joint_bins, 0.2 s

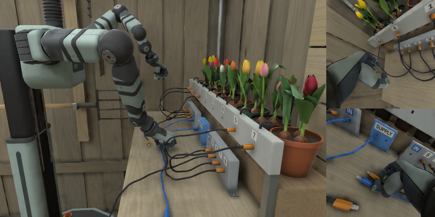R joints 95 29 31 108 -3 40 -22, 486 -107 804, 5 41 -91, 99 -10 1, 6, tips 15 26 89, 15 53 90, 5 36 61, -9 34 55. L joints 136 30 42 121 71 9 29, 484 262 1031, 0 0 -100, -77 -64 0, 12, tips 14 -22 90, 14 -57 91, 6 -37 63, -8 -34 55. Torso joints 773. Base. Camera 429 -961 1198, 5 96 -26, 100 -6 -1

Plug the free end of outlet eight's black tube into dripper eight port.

127 127 129 122 129 124 131 27 128 128 128 128 128 128 128 128 128 128 128 128 128 128 128 128 128 128 128 39 128 128 128 128 128 128 128 128 128 128 128 128 128 128 128 128
